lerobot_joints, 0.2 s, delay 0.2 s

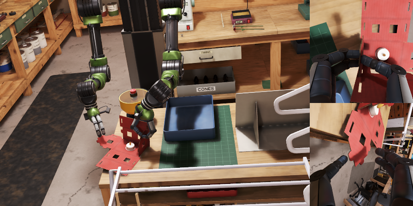R joints -9 9 100 5 -97 -21, 629 -85 47, 69 42 -59, 51 30 80, 60, tips 0 -39 145, 12 38 147, -12 38 147. L joints 2 31 76 47 -100 76, 699 138 81, 32 -14 -94, -29 -95 4, 0, tips 0 5 129, 12 -10 127, -12 -7 130. Torso joints 630. Base. Camera 2152 608 1078, -85 -23 -48, -19 97 -13
{"right_j1.pos": -8.6, "right_j2.pos": 9.3, "right_j3.pos": 100.3, "right_j4.pos": 5.3, "right_j5.pos": -96.9, "right_j6.pos": -21.2, "right_grip.pos": 47, "right_thumb_x.pos": 0.0, "right_thumb_y.pos": -39.2, "right_thumb_z.pos": 145.3, "right_index_x.pos": 11.5, "right_index_y.pos": 37.7, "right_index_z.pos": 146.5, "right_middle_x.pos": -11.5, "right_middle_y.pos": 37.7, "right_middle_z.pos": 146.5, "left_j1.pos": 1.6, "left_j2.pos": 31.4, "left_j3.pos": 75.9, "left_j4.pos": 47.2, "left_j5.pos": -99.7, "left_j6.pos": 75.8, "left_grip.pos": 0, "left_thumb_x.pos": 0.0, "left_thumb_y.pos": 5.2, "left_thumb_z.pos": 128.5, "left_index_x.pos": 11.5, "left_index_y.pos": -9.5, "left_index_z.pos": 127.0, "left_middle_x.pos": -11.5, "left_middle_y.pos": -6.9, "left_middle_z.pos": 130.4, "t1.pos": 630.5, "forward.pos": 0.0, "left.pos": 0.0, "turn_left.pos": 0.0}

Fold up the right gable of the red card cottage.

{"right_j1.pos": -9.5, "right_j2.pos": 12.3, "right_j3.pos": 96.2, "right_j4.pos": 5.2, "right_j5.pos": -95.4, "right_j6.pos": -20.0, "right_grip.pos": 47, "right_thumb_x.pos": 0.0, "right_thumb_y.pos": -39.5, "right_thumb_z.pos": 145.3, "right_index_x.pos": 11.5, "right_index_y.pos": 38.0, "right_index_z.pos": 147.0, "right_middle_x.pos": -11.5, "right_middle_y.pos": 38.0, "right_middle_z.pos": 147.0, "left_j1.pos": -0.2, "left_j2.pos": 30.8, "left_j3.pos": 77.2, "left_j4.pos": 43.0, "left_j5.pos": -98.9, "left_j6.pos": 75.9, "left_grip.pos": 0, "left_thumb_x.pos": 0.0, "left_thumb_y.pos": -4.5, "left_thumb_z.pos": 123.3, "left_index_x.pos": 11.5, "left_index_y.pos": -0.5, "left_index_z.pos": 120.9, "left_middle_x.pos": -11.5, "left_middle_y.pos": 6.4, "left_middle_z.pos": 120.7, "t1.pos": 630.2, "forward.pos": 0.0, "left.pos": 0.1, "turn_left.pos": 0.0}
